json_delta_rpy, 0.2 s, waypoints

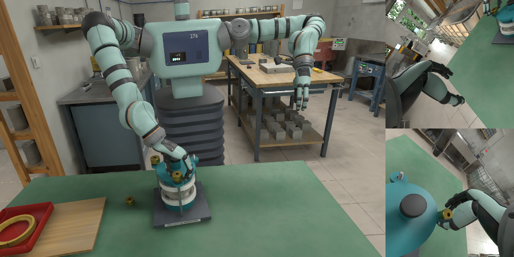R 540 -106 178, 1 0 -100, 50 87 0, 32, tips 13 17 105, 20 61 106, 6 61 106. L 422 313 301, 0 0 -100, -94 33 0, 56, tips 13 -5 105, 21 -73 106, 6 -73 105. Base. Camera 1098 -127 574, -90 11 -42, 16 99 -7

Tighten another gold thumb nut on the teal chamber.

{"right": {"position": {"x": 0.8, "y": -0.6, "z": -0.5}, "rotation": {"roll": 0.0, "pitch": 0.1, "yaw": 28.0}, "thumb": {"thumb_x": -0.4, "thumb_y": 0.1, "thumb_z": -0.1}}, "left": {"position": {"x": 0.2, "y": 0.3, "z": -0.1}, "grip": 0.70, "thumb": {"thumb_x": 0.0, "thumb_y": 0.1, "thumb_z": 0.0}, "index": {"index_x": -0.1, "index_y": 0.4, "index_z": 0.0}, "middle": {"middle_x": -0.1, "middle_y": -0.1, "middle_z": -0.1}}}
